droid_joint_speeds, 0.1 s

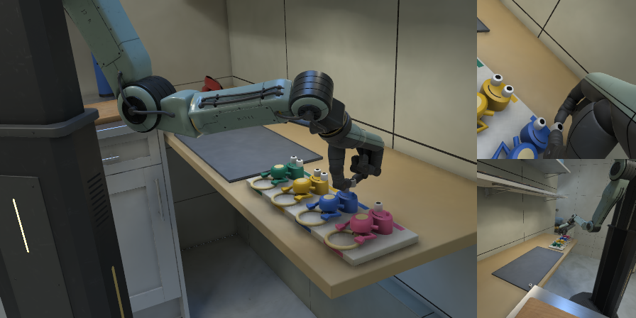R joints 97 18 82 34 -80 -61, 137 -565 71, 4 -3 -100, 80 -59 5, 3, tips 22 40 128, 24 70 130, 8 54 76, -14 51 67. Torso joints 771. Base. Camera -778 -619 493, 89 29 -36, 28 -96 -8

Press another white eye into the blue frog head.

[0.00, 0.00, -0.11, 0.01, 0.09, -0.07, 1.00, 0.000, 0.000, 0.000, 0.000, 0.000, 0.000, 0.000, 0.000, 0.000, 0.000, 0.000, 0.000, 0.000, 0.000, 0.000, 0.00]
